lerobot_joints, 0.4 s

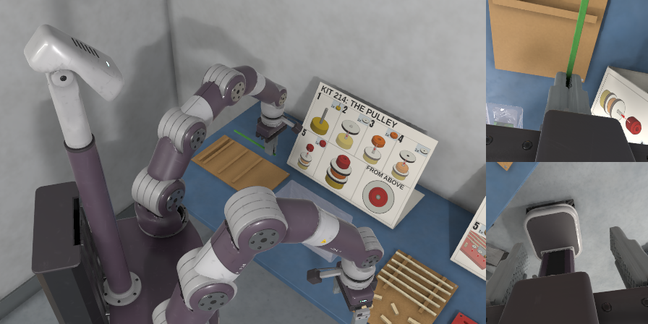R joints -3 21 0 112 0 46 3, 428 -168 233, 0 0 -100, 0 -100 0, 94. L joints 39 39 24 71 -1 47 86, 432 489 115, -1 1 -100, 82 57 0, 5. Torso joints 712. Base. Camera 60 -737 1319, 16 69 -70, 97 -23 0
{"right_j1.pos": -3.1, "right_j2.pos": 20.9, "right_j3.pos": 0.4, "right_j4.pos": 112.3, "right_j5.pos": -0.1, "right_j6.pos": 46.4, "right_j7.pos": 3.2, "right_grip.pos": 100, "left_j1.pos": 38.6, "left_j2.pos": 38.9, "left_j3.pos": 23.5, "left_j4.pos": 71.1, "left_j5.pos": -0.8, "left_j6.pos": 46.6, "left_j7.pos": 86.4, "left_grip.pos": 5, "t1.pos": 712.0, "forward.pos": 0.0, "left.pos": 0.0, "turn_left.pos": 0.0}

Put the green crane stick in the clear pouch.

{"right_j1.pos": -3.1, "right_j2.pos": 20.9, "right_j3.pos": 0.4, "right_j4.pos": 112.3, "right_j5.pos": -0.1, "right_j6.pos": 46.4, "right_j7.pos": 3.2, "right_grip.pos": 100, "left_j1.pos": 28.8, "left_j2.pos": 30.5, "left_j3.pos": 24.0, "left_j4.pos": 77.4, "left_j5.pos": -0.3, "left_j6.pos": 48.7, "left_j7.pos": 95.9, "left_grip.pos": 0, "t1.pos": 712.0, "forward.pos": 0.0, "left.pos": -0.1, "turn_left.pos": 0.0}
